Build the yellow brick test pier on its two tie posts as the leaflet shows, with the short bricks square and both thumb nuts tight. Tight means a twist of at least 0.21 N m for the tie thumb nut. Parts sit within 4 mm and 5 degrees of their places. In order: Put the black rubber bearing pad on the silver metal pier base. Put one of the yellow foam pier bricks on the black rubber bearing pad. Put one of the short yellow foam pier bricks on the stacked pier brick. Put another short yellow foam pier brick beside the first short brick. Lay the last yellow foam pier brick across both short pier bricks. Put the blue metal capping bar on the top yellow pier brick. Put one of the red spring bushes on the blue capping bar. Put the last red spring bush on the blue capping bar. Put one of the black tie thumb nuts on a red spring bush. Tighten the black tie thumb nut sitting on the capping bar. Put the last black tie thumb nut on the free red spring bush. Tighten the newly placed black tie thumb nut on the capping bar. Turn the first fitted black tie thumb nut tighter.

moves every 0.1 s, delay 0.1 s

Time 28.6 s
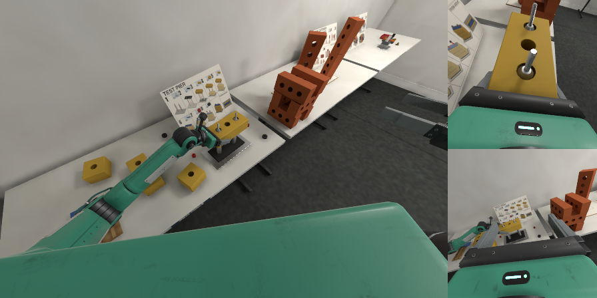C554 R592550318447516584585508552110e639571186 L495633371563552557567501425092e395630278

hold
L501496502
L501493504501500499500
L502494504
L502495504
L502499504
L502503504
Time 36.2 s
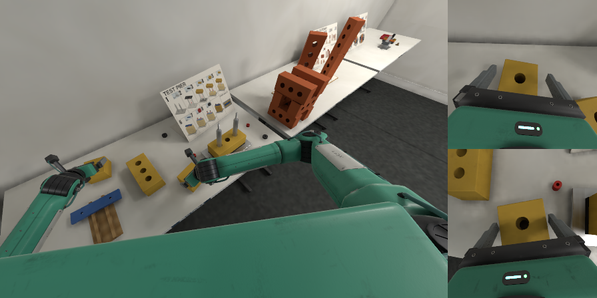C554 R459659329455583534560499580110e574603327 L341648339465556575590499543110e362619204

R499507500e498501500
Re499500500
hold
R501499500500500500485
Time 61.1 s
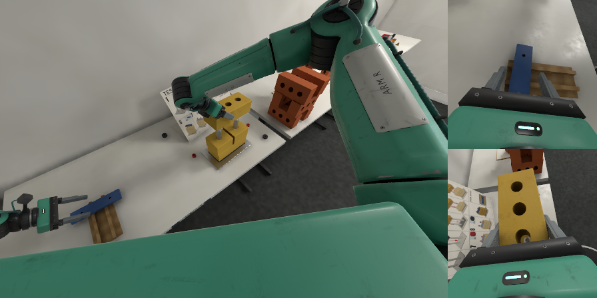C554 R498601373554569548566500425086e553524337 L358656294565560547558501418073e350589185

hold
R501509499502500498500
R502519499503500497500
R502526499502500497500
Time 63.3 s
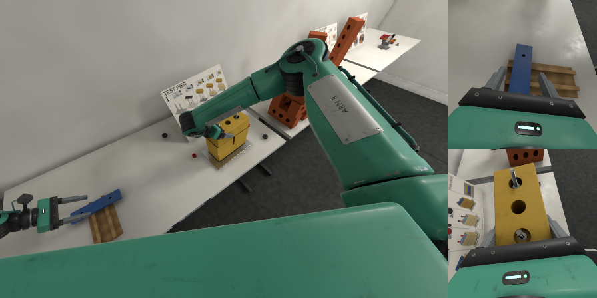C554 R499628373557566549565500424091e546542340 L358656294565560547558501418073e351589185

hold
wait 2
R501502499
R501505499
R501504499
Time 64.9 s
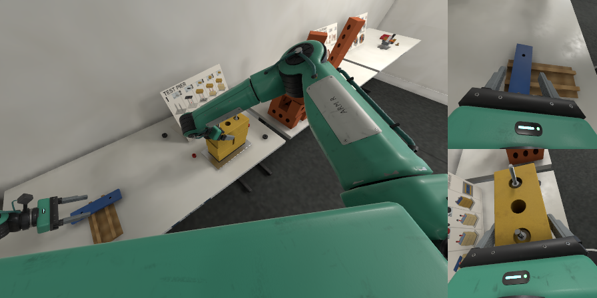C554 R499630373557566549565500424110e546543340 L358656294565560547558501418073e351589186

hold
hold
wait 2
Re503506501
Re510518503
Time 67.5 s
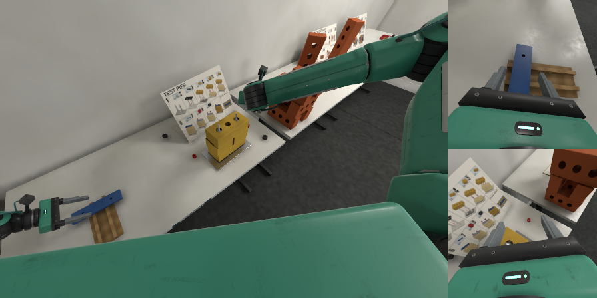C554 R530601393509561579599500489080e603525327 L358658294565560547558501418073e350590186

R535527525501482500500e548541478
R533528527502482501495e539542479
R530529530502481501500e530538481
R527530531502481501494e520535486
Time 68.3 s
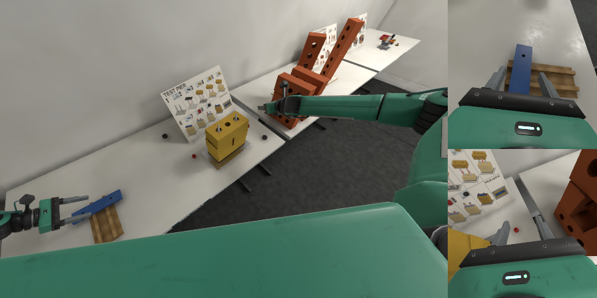C554 R552629417467558574591499542057e628554314 L357658294565560547558501418073e350590186

R484547509502493501500e485553505
R477548502502496501496e482558503
R475544499502498502500e481558498
R476539498502499502500e481555495
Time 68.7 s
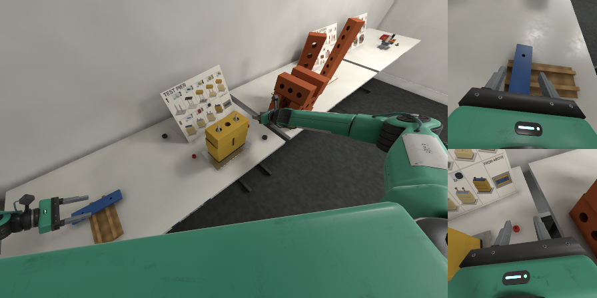C554 R545649420458556572586499551048e622575316 L357658293565560547558501418073e350590186

R481530498501499501500e483543495
R487520498e487530496
R494509498
R498503498500500501497
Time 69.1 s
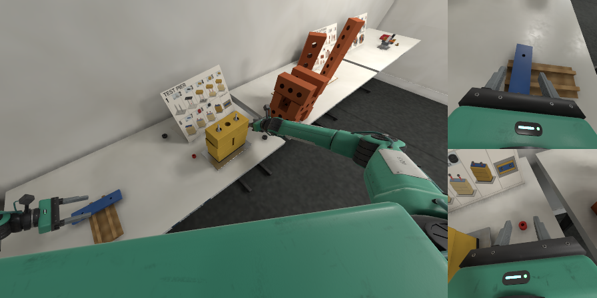C554 R538661420456555571585499552048e616592314 L357658293565560547558501418073e350590186

hold
hold
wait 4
R500500500
hold
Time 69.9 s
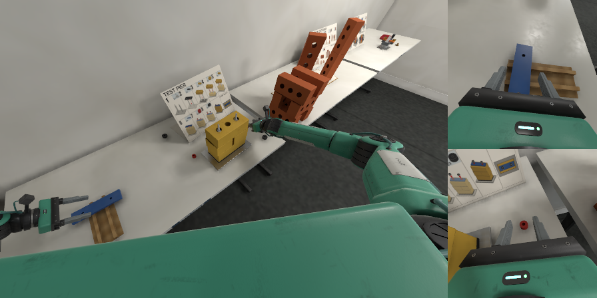C554 R538661420456554571585500552045e615594314 L357658294565560547558501418073e350590186

hold
hold
L504508502
L508516504
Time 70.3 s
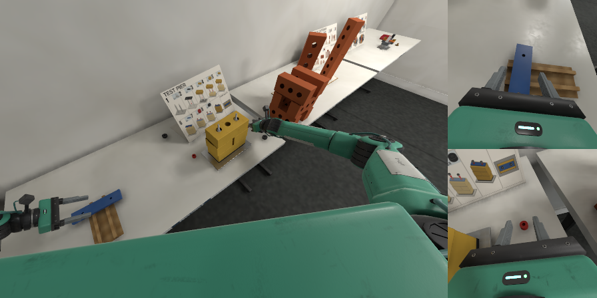C554 R538661420456554571585500552045e615594314 L358658294565560547558501418073e350590186

L507516504
L506511503
L504505501500500500500
L502502499
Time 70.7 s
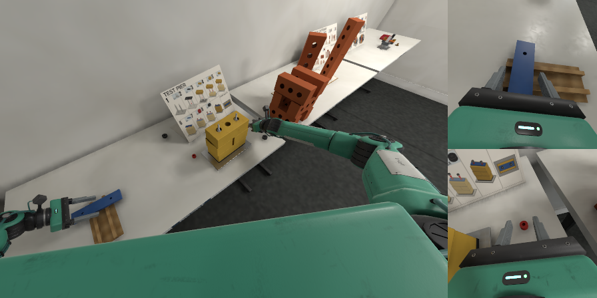C554 R538661420456554571585500552045e615594314 L360664296565560546557501418073e350593189

hold
hold
L501499500500500500469
hold
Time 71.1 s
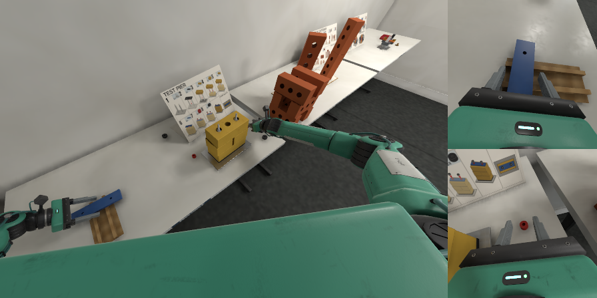C554 R538661420456554571585500552045e615594314 L360665296565560546558501418073e350594189

hold
hold
L501496499
L502481500
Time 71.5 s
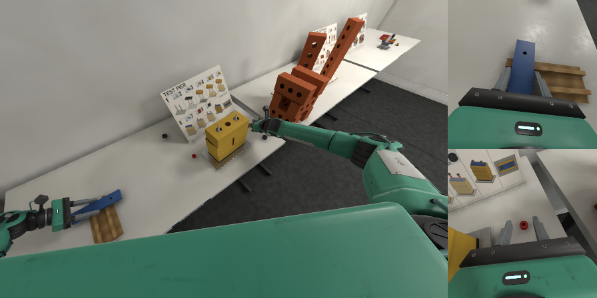C554 R538661420456554571585500552045e615594314 L360665296565560546558501418050e350594189

L505466503500501500490
L519462510500504500500
L533466519500506500500
L540468524501507500500
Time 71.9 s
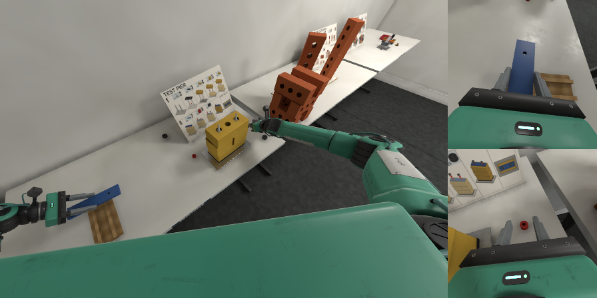C554 R538661420456554572585500552045e615594314 L366653299567560544555500416050e348588188

L540470524501507500500
L541470524500507499500
L541470524500508499500e484479536
L537472522501507500500
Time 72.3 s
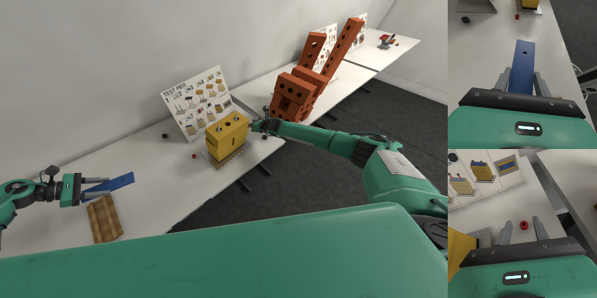C554 R538661420456554571585500552045e615594314 L383640310571560536545500411050e343582198

L534474520501505500500e492492529
L535475519500505500500e500517524
L538475521500505500500e506534526
L541474523501504499500e509537532
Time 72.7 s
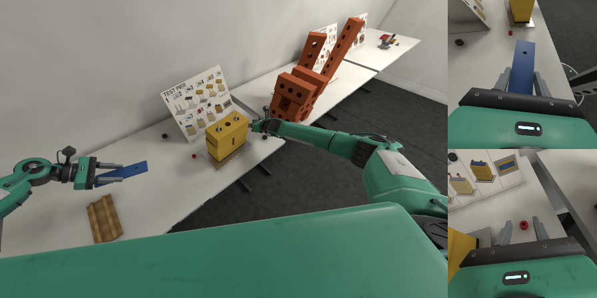C554 R538661420456554571585500552045e615594314 L399630319574561530537500407050e339579211

L543474523501503499500
L544475523501502500500
L545476522
L546477522
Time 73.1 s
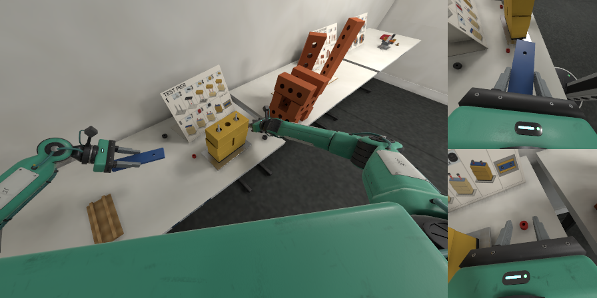C554 R538661420456554571585500552045e615594314 L417620329575561527533501406050e343593225

L547479521
L547481521500498499500
L547482521500496499500
L547483522501496500500
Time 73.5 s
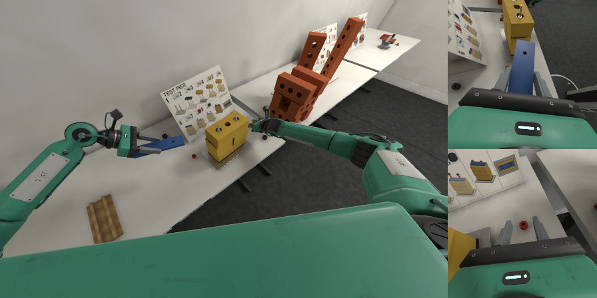C554 R538661420456554571585500552045e615594313 L437612339575560528535500406050e349603243

L547483523501496500500
L546484525500496499500
L545486527500496499500
L544487529500495500500
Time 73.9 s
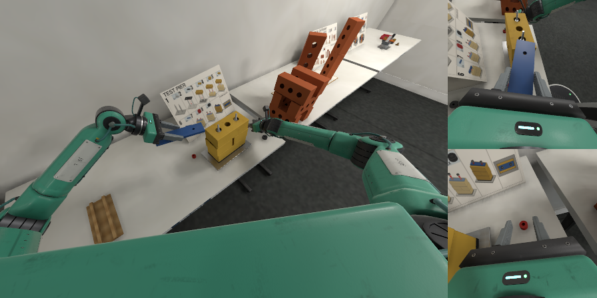C554 R537661420456554571585500552045e615594313 L457605349573560533540501409050e360609263

L543488531501495500500
L542490532501495499500
L542493533500495499500e542504538
L543497531500493500500
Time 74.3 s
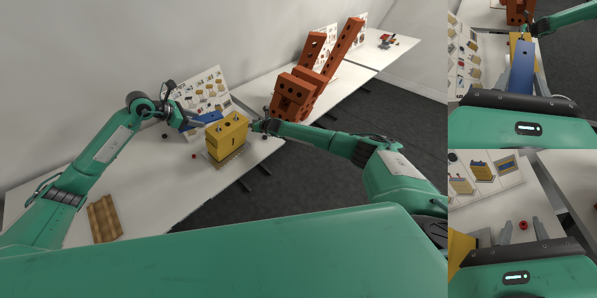C554 R537661419456554571585500552045e615594313 L476601363571560538547501412050e375610282

L544503527500491500500
L543509521501488499500
L539515513501487499500
L529517506501489500500
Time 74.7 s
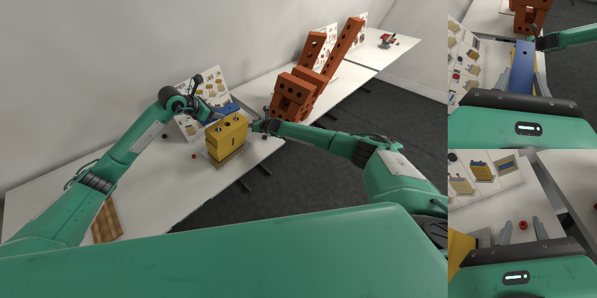C554 R537661419456554571585500552045e615594313 L494603374564560547559501419050e393612295

R499498498 L518516502500492500500
L507511500
L501504499500499499500
L499500499
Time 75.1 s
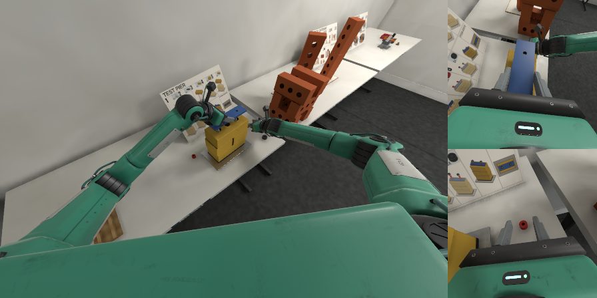C554 R537661419456554571585500552045e615594313 L502609376560560553566501425050e402616296

hold
hold
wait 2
L497499498
L496499498
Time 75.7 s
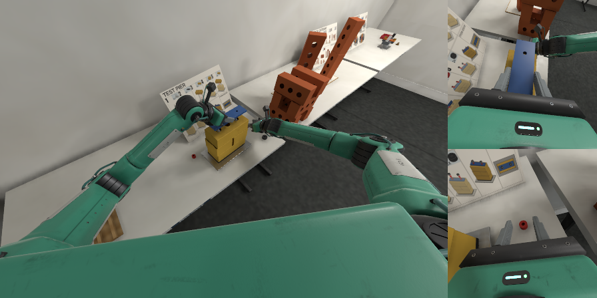C554 R537661419456554571585500552045e615594313 L502609376560560553566501425050e402617295

hold
hold
hold
L500500499
L500501499500499499500
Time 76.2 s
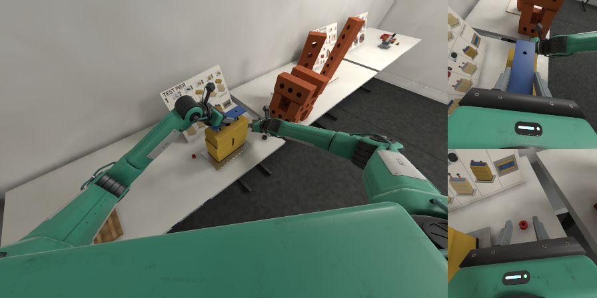C554 R537661419456554571585500552045e615594313 L501609376560560553566501425050e401617295

L500502499
L499502499
L499504499
L499504498
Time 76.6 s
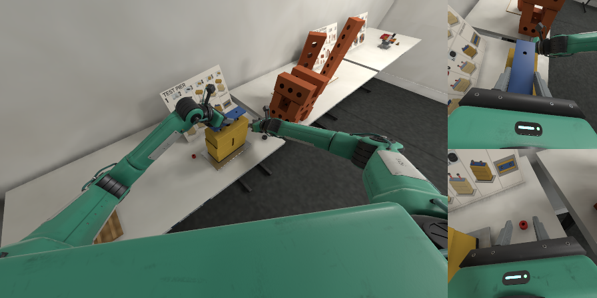C554 R537661419456554571585500552045e615594313 L501611376560559554567500426050e402618294

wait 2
L499498499
hold
L499499499
L499506499
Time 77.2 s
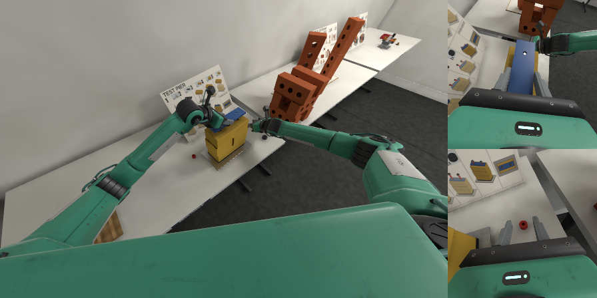C554 R537661419456554571585500552045e615594313 L501612376560559554567500426050e402618294

L499513499
L499514498
L499511498
L499506498
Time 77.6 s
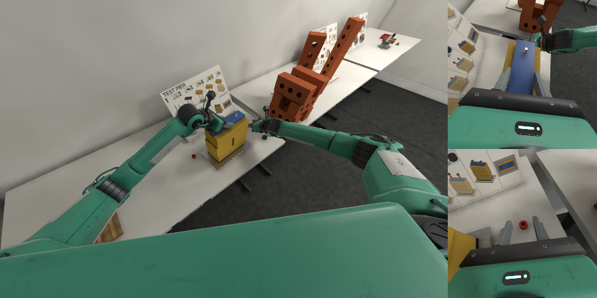C554 R537661419456554571585500552045e615594313 L501618376560559554567500426050e401620292

hold
hold
hold
L500500499500500500516
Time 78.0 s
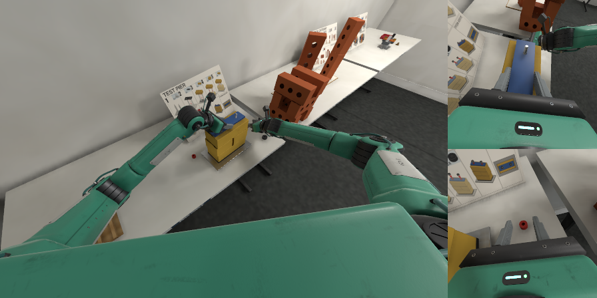C554 R537661419456554571585500552045e615594313 L501619376560559554567500426050e401621291

hold
hold
hold
L498497499
L494485495
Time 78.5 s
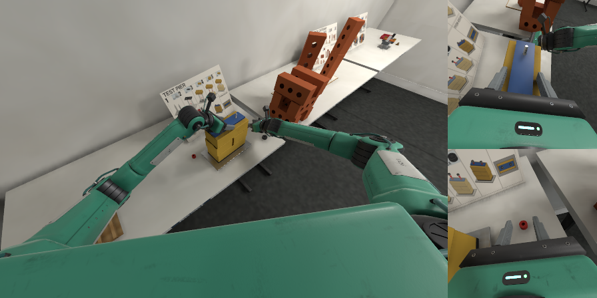C554 R537661419456554571585500552045e615594313 L501619376560559554567500426066e401621291

L488472489500499500496
L478468480501496500500
L468474474501492499493
L458487476501491499500
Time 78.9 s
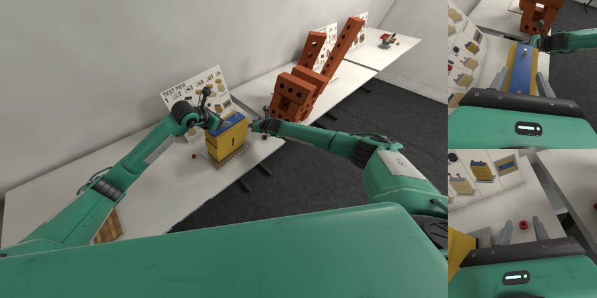C554 R537661419456554571585500553045e615594313 L496610371558559556569501428062e397619291

L451501481501492499497
L452516485501494499500
L456526487500496500500
L464535491500497500500
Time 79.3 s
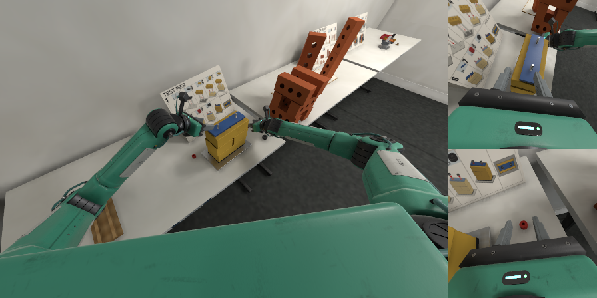C554 R537661419456554571585500552045e615594313 L477610363552557563577501436052e383621278

L472543494500497500497
L477550496500497500500
L481551498501497500500
L483552499501497500500
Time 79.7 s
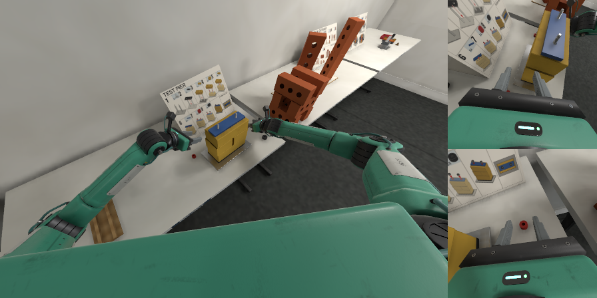C554 R537661420456554571585500552045e615594313 L464627361549557565580501439049e374625262

L484551499501497500500
L486547499
L488542499500498500497
L490532499
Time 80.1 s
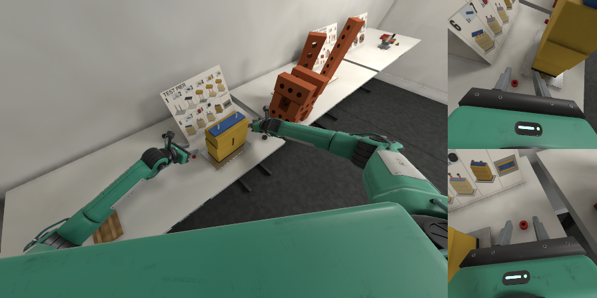C554 R537661420456554571585500552045e615594313 L458649361547557568582501442049e374629251

L493522499500499500500
L496510499
L499503499
L500499499
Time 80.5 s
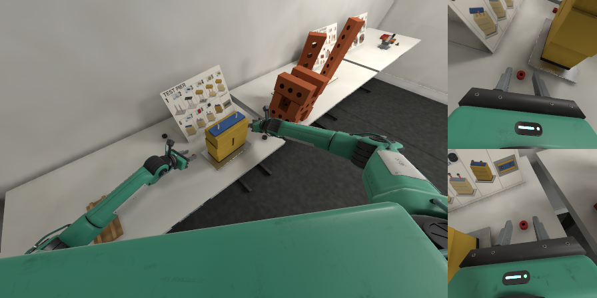C554 R537661420456554571585500552045e615594313 L454660361546557568583501444046e374631247

hold
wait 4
L501499499
hold
L501499499
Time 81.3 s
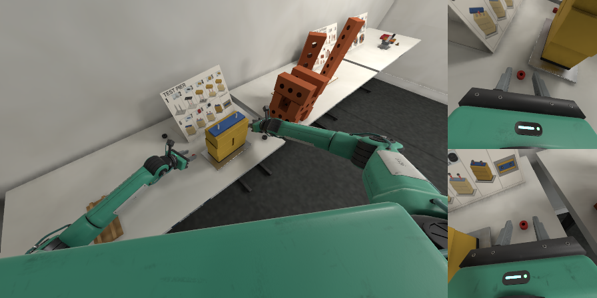C554 R537661420456554571585500552045e615594313 L455660361546557568583501444046e375631247

hold
hold
R497509503
R494519507500501499500e482518503
R494519506e482519502
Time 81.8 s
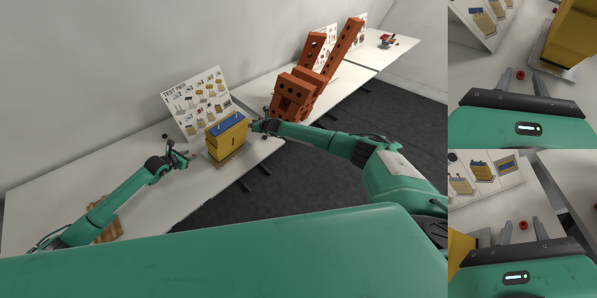C554 R537663420456554572585500552045e614595314 L455660361546557568583501444046e375631248

R497513504e487512501
R499506502501500500500
R499503500 L500499499
hold
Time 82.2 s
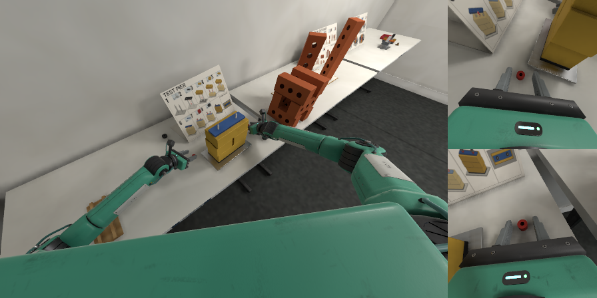C554 R535670422457555572585499552045e609601314 L455660361546557568583501444046e375631247

hold
hold
R500499499500500500472
hold
hold
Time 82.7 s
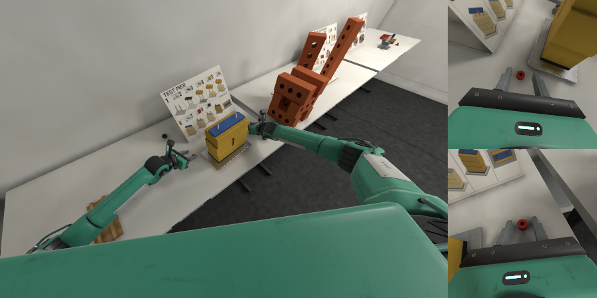C554 R535670423457554572585499552031e608601314 L455660361546557568583501444046e375631248

hold
R500490499
R500474498500500500495
R501458494
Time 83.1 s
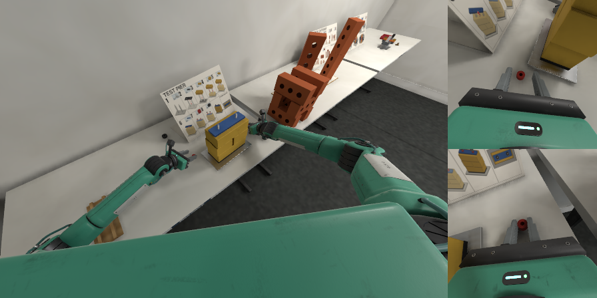C554 R535669423457554572585499552021e609600314 L455660361546557568583501444046e375631247

R503451487500498500500
R505448483
R505449481500497500500e525469495
R504449481e523468495
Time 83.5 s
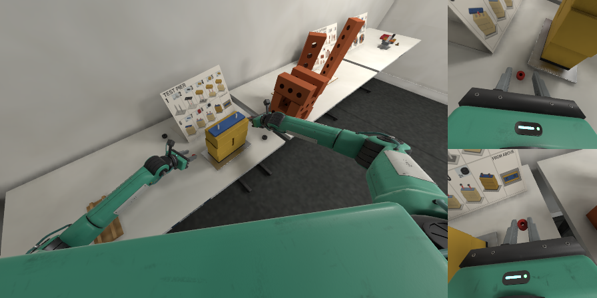C554 R537649419456554571585499553021e619591312 L455660361546557568583501444046e375631247

R503448481500498500500
R496451481
R486455482
R474462481
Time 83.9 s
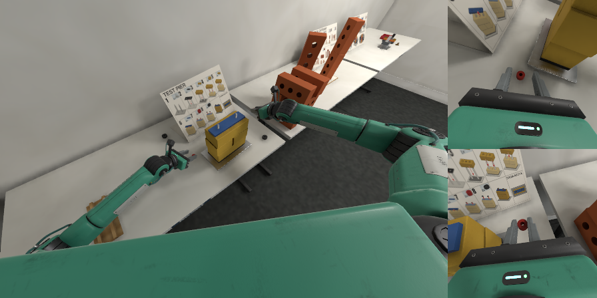C554 R537627411454554570583499555021e628580308 L455660361546557568583501444046e375631248

R464469478500499500500e493495509
R461473473500497501500e490496511
R462473469500496500500e491496510
R467478466500496500500e492498508
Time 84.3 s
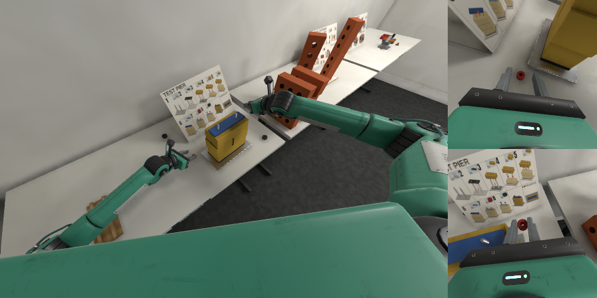C554 R524613402452554569582500557021e627577311 L455660361546557568583501444046e375631248

R472488465500496500500
R480500471
R489507481
R496507490
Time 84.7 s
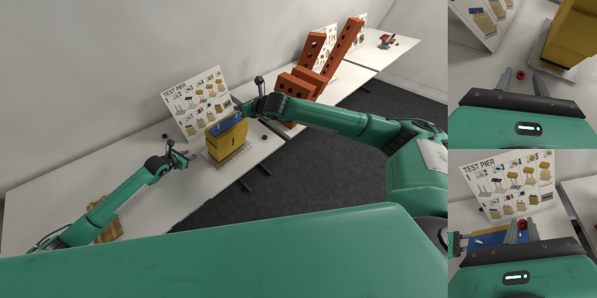C554 R512608389449554567579499561021e624578313 L455660361546557568583501444046e375631248

R499504496
hold
hold
R499500499
R499501499499500500500
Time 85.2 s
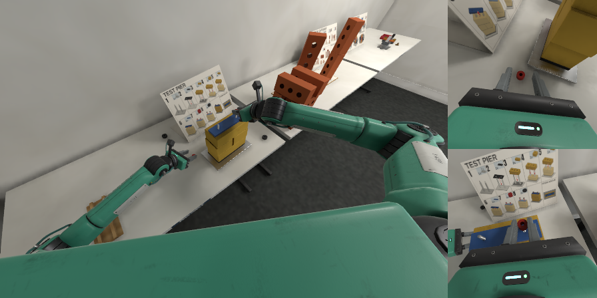C554 R511611386449554567579499561021e624580312 L455660361546557568583501444046e375631248

R500503499
R500503499
R500504499
R500504499
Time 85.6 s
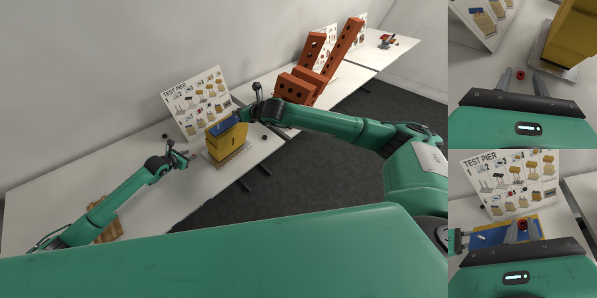C554 R511612386449555566579500561021e624580312 L455660361546557568583501444046e375631248

R500503499
hold
hold
hold
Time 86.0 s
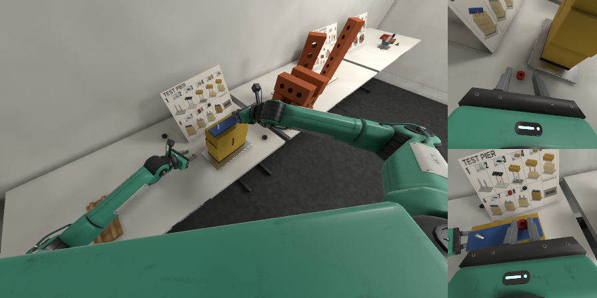C554 R511613386449555566579500561021e624581312 L455660361546557568583501444046e375631248

R500504499
R500508499
R500509499
R500506499
R500504499
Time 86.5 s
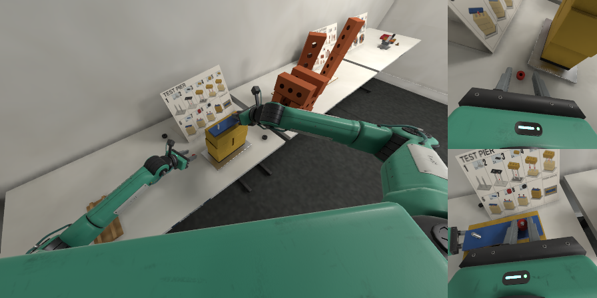C554 R511616386449555566579500561021e624583312 L455660361546557568583501444046e375631248

hold
hold
R500500499500500500517
hold
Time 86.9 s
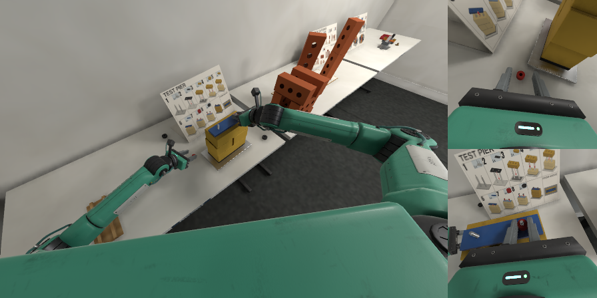C554 R511617386449555566579500561021e624584311 L455660361546557568583501444046e375631248

hold
hold
R502492496499499500500
R506479492499499499500e507483500
